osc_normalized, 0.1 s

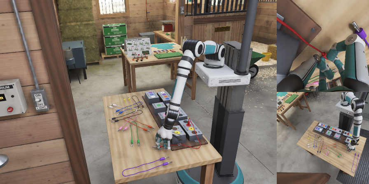R 503 406 1, 26 0 -96, 96 0 26, 30, tips 0 27 95, 26 -8 108, 14 16 149, -13 16 148, -26 -9 108. Base. Camera 636 1470 891, 0 -91 -42, -100 3 -5

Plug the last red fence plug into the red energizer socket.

[0.000, 0.000, 0.000, 0.000, 0.000, 0.000, 0.81, 0.000, 0.000, 0.000, 0.000, 0.000, 0.000, 0.000, 0.000, 0.000, 0.011, -0.002, -0.005, 0.000, 0.000, 0.000, 0.000, 0.000, 0.000]
